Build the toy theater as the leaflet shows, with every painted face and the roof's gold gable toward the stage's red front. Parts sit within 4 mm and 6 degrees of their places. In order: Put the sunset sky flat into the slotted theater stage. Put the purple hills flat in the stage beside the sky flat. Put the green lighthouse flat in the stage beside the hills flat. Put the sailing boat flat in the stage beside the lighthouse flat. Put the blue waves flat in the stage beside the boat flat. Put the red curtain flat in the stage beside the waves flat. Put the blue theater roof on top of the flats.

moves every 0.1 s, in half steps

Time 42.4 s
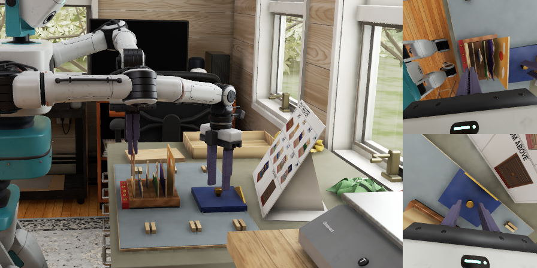C513 R521629656500600500563500423050e468550604 L458607661500600499599500516003e437528733

R500510500 L501508498502500501500
R502510501 L501508498
R500512500 L498510499
R500512500 L500510500
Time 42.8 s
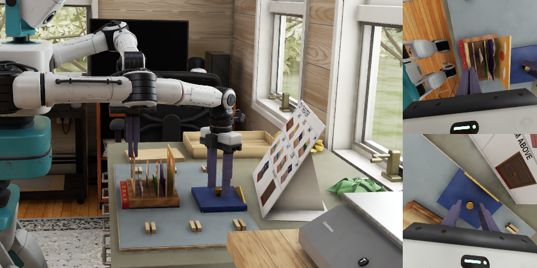C513 R521632656500600500563500423050e468551604 L458609661500600500599500516003e438529732

R500510500 L500508500
R500510500
R500510500 L500502500
R500508500
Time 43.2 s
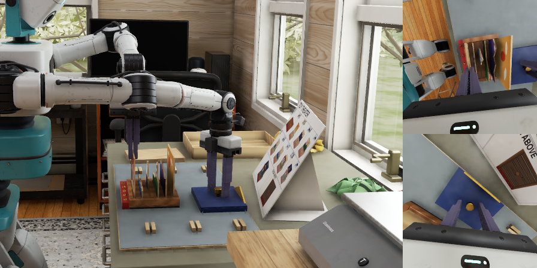C513 R521634656500600500563500423050e468553605 L458610661500600500599500516003e438529732

hold
hold
R500500500500500500460 L500500500500500500523
R500500500500500500460
R500500500500500500460
